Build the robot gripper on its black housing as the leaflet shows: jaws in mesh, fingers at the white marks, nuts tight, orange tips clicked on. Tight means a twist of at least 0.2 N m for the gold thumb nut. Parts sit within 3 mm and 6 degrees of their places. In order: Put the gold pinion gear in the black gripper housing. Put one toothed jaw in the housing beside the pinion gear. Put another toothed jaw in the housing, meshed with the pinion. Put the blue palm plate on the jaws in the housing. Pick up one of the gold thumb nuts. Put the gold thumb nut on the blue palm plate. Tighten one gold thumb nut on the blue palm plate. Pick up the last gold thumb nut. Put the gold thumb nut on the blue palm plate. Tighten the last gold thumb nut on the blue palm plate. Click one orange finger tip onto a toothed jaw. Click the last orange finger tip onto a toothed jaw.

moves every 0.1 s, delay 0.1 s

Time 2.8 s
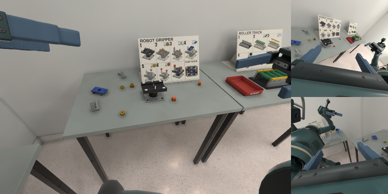C540 R557532307402519494495505600110e617582265 L463517307559535573581475447110e384556268 E487539

hold
B502499499
B506495495
B512489489
B518483483
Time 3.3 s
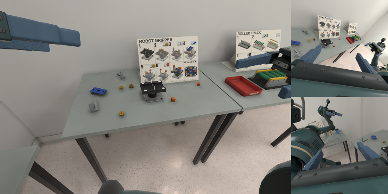C540 R557532307402519494495505600110e617582265 L463517307559535573581475447110e384556267 E487539

B523478478
B527474474
B531470470
B535467467
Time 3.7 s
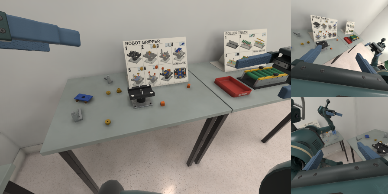C540 R557532307402519494495505600110e616582265 L463517307559535573581475447110e383556265 E487539

B538464465
B539462463
B539462462
B540461462
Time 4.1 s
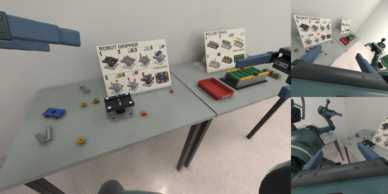C540 R557532307402519494495505600110e615582264 L463517307559535573581475447110e382556264 E487539

B539462463
B538464464
B535467467
B531470470
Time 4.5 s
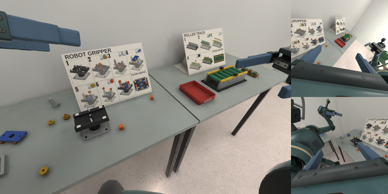C540 R557532307402519494495505600110e617582265 L463517307559535573581475447110e384556268 E487539

B527474474
B523478478
B518483483
B512489489
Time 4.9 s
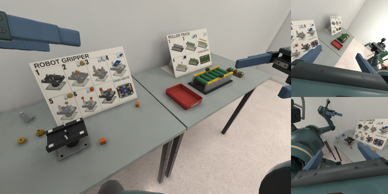C540 R557532307402519494495505600110e617582265 L463517307559535573581475447110e384556268 E487539

B506495494
hold
hold
hold
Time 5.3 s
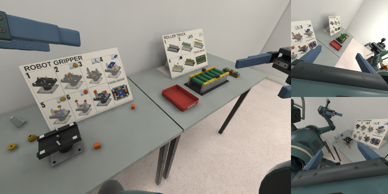C540 R557532307402519494495505600110e618582265 L463517307559535573581475447110e384556268 E487539

hold
hold
E510501
E534504
E567508
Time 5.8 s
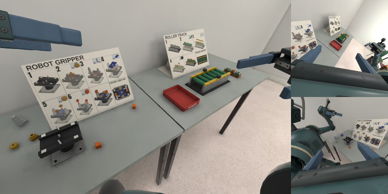C540 R559532306402519495496505600110e618582263 L465517308560535572580475445110e385556270 E488540

E600512
E621514
E627515
E615513
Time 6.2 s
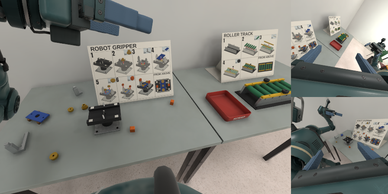C542 R581531282406519528530505595110e623581222 L493516315580535548557475422110e405555307 E507542

E588510
hold
hold
hold
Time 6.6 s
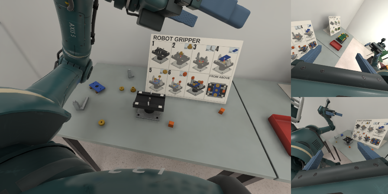C545 R596530245426519564566505575110e610580174 L529515312593535511521475405110e445554339 E531545

hold
hold
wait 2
L496509511499497502496
L492518523498494504490
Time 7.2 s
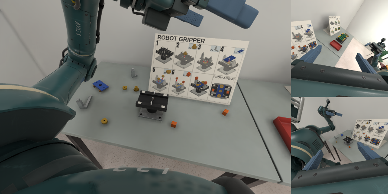C545 R596530243427519566568505573110e608580171 L531515311593535508518475405110e448554341 E533545

L485528533496491506500
L479534537495488508493
L475538537495487509500
L474539536495486509494
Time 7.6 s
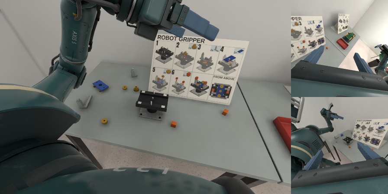C545 R596530243427519566568505573110e608580171 L525525323588544518532472409093e436560337 E533545

L473540535495486509500
L472540534495486510493
L472539534495486510500
L472539534495486510494e474505482
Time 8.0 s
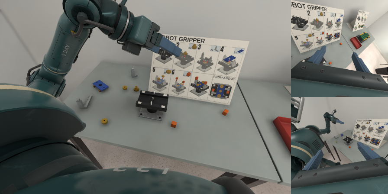C545 R596530243427519566568505573110e608580171 L515540336579554529550471418083e420565329 E533545

L472540533495486509500
L471541532495486509493
L471541532495486510500
L473541532495486511493
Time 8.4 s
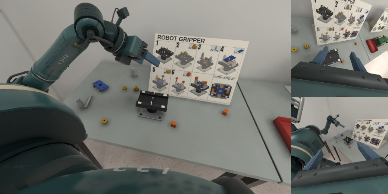C545 R596530243427519566568505573110e608580171 L502559352561568540571474434067e409566321 E533545

L476542531494485511500
L479543530494485510492
L482543530495485510500
L485543529495485511493
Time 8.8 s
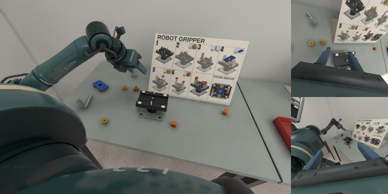C545 R596530243427519566568505573110e608580171 L492576365541579544586481453052e406567318 E533545

L489541527495485511500
L492540525495486510495
L496535522496488509500
L499530518496489507500
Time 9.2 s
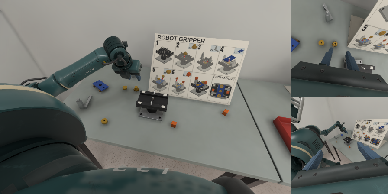C545 R596530243428519566568505573110e608580171 L486594378519588545596492474040e413572321 E533545

L500521512497492505500
L500513507498495504500
L501506504
L501502501500499501497
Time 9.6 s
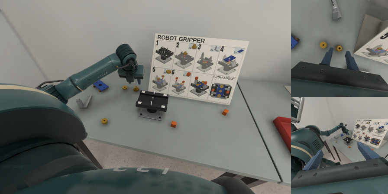C545 R596530243428519566568505573110e608580171 L486603383507591542599499486040e421576324 E533545

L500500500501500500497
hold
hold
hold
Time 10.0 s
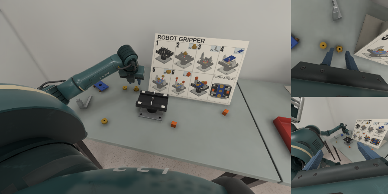C545 R596530243427519566568505573110e608580171 L486604384505590542599500487037e422576324 E533545

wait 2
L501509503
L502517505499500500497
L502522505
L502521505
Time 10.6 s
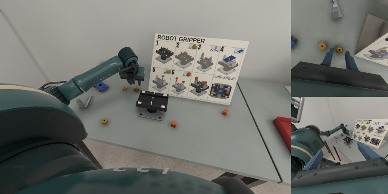C545 R596530243427519566568505573110e608580171 L486608385505591542599500487034e422577324 E533545

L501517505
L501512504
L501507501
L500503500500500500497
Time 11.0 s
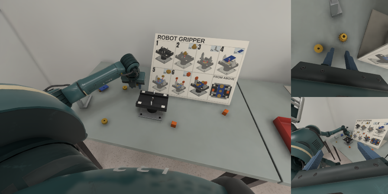C545 R596530243427519566568505573110e608580171 L487615387506591541599500487034e423579323 E533545

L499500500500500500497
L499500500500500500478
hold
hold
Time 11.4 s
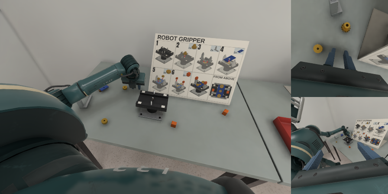C545 R596530243427519566568505573110e608580171 L487616387506591541599500487022e423580323 E533545

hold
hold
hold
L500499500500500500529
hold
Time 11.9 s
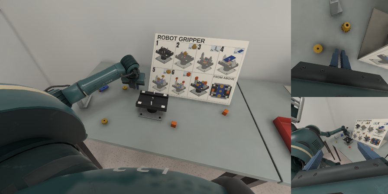C545 R596530243427519566568505573110e608580171 L487616387506591541599500487009e423580323 E533545

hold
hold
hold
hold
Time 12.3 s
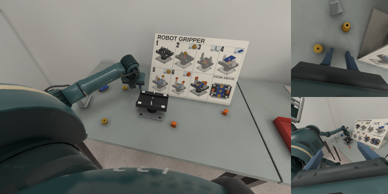C545 R596530243427519566568505573110e608580171 L487615387506591541599500487038e423580323 E533545

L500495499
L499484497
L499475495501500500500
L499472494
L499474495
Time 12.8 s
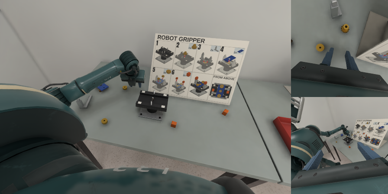C545 R596530243427519566568505573110e608580171 L486610386506591542599500487038e422578323 E533545

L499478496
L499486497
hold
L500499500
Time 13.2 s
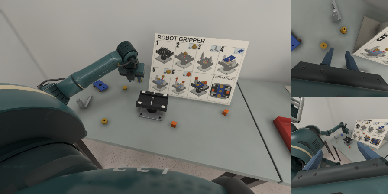C545 R596530243427519566568505573110e608580171 L486601384505590542599500487038e422575325 E533545

hold
hold
hold
L500509506501504500500
L501517515501508500500
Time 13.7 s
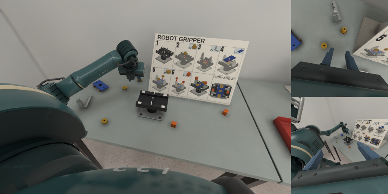C545 R596530243427519566568505573110e608580171 L486600384506590542599500486038e422575325 E533545

L504518528501508500500
L509514538501507499500
L510510539500505500500
L508506534500503500500
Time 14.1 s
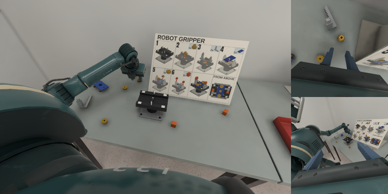C545 R596530243428519566568505573110e608580171 L488607395510590542597500476038e425576326 E533545

L506502525
L504501516501501500500
L503500508
hold
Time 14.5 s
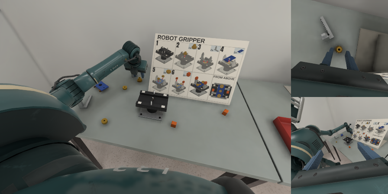C545 R596530243428519566568505573110e608580171 L490609406512590542596500473038e433575330 E533545

hold
hold
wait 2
L500508502500499500497
L500516504500499500494e505508497
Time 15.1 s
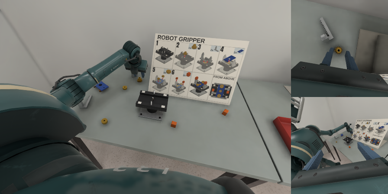C545 R596530243427519566568505573110e608580171 L490609407512590542596500473037e434575330 E533545

L500518504
L500513504
L500506502
hold
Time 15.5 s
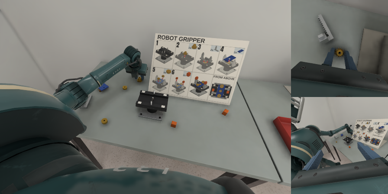C545 R596530243427519566568505573110e608580171 L490615408511590542597500474032e436577329 E533545

hold
L500500500500500500478
hold
hold
hold
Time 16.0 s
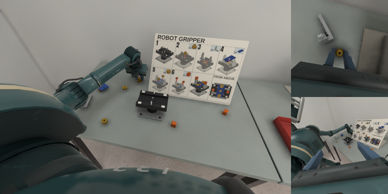C545 R596530243427519566568505573110e608580171 L490615408511590542597500474022e436577329 E533545

hold
hold
L500500500500500500493
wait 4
L494490496
L488479489
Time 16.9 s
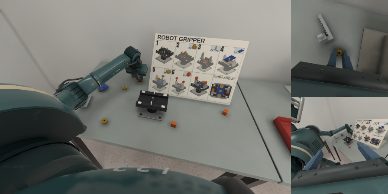C545 R596530243427519566568505573110e608580171 L490615408511590542597500474017e436577329 E533545

L483471479500501500500
L483470470500503500500
L485473461500504499500
L491478455499505499500
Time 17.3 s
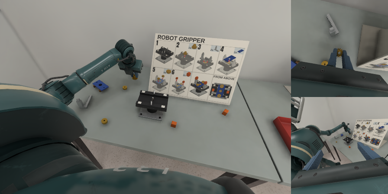C545 R596530243427519566568505573110e608580171 L484603398513589543596500471017e425574327 E533545

L501480453499506500500
L510479454499507500500
L518478457499508500500
L524476460500509500500
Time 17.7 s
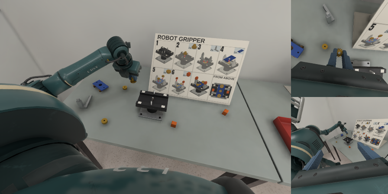C545 R596530243427519566568505573110e608580171 L485594378517590541593500463017e414570323 E533545

L530476462500509500500
L533477463499509500500
L535480463499510499500e526501514
L534486465500510499500e521493514
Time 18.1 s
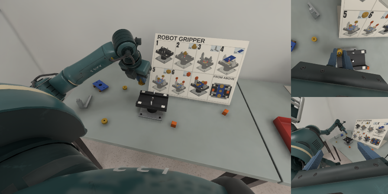C545 R596530243427519566568505573110e608580171 L498585362522590538587500451017e420571326 E533545

L528499471500508500500e513491511
L520511478500506500500e509499504
L511516488e503507498
L505514494e499506497
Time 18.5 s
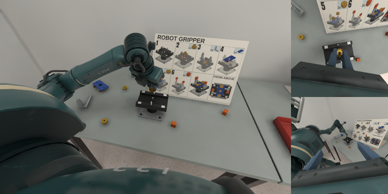C545 R596530243427519566568505573110e608580171 L508586351526590536581500442017e427569330 E533545

L501508499
L500503500
hold
hold
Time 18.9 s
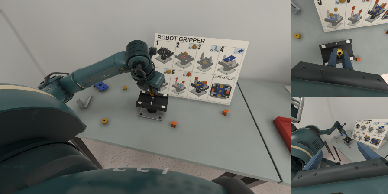C545 R596530243427519566568505573110e608580171 L509589350526590536581500442017e427571329 E533545

hold
L500501500
L499503500
L499505500500501501500
L499506500
L500506500
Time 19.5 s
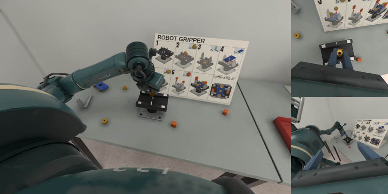C545 R596530243427519566568505573110e608580171 L508590350526590536581500442017e426571329 E533545

L500505499
L499505499499500500500
L499506500
L500506500
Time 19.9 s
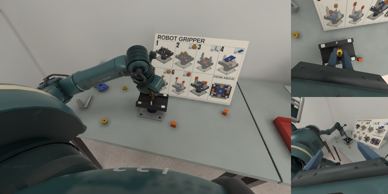C545 R596530243427519566568505573110e608580171 L508593350525590535581500441017e425572328 E533545

L500506500
L500505500
L500505500
L500506500
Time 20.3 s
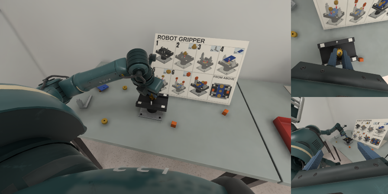C545 R596530243427519566568505573110e608580171 L508595350525590535581500441017e425572328 E533545

L500506500
L500506500
L500506500
L500505500
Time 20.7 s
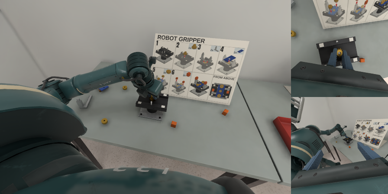C545 R596530243427519566568505573110e608580171 L508598350525590535581500441017e424573327 E533545

L500505500
L499504500
hold
hold
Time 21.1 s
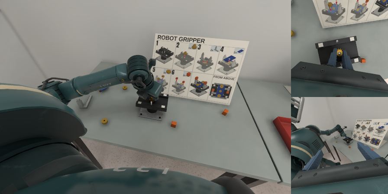C545 R596530243427519566568505573110e608580171 L508599350526590535581500441017e423574327 E533545

L500500500500500500500
hold
hold
hold
L500500500500500500510
L500500500500500500507
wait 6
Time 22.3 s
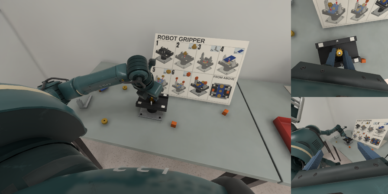C545 R596530243427519566568505573110e608580171 L508599350526590535581500441024e423574326 E533545

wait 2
L498487502500501501500
L494474505500502501503
L484467515500504500500
L474471524500507500500
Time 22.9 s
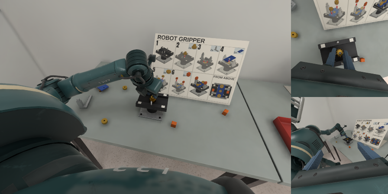C545 R596530243427519566568505573110e608580171 L507594351525590535580501440024e424571328 E533545

L465485532500509500500
L461500536500511500505
L459510538500511500500
L461514538500511499500
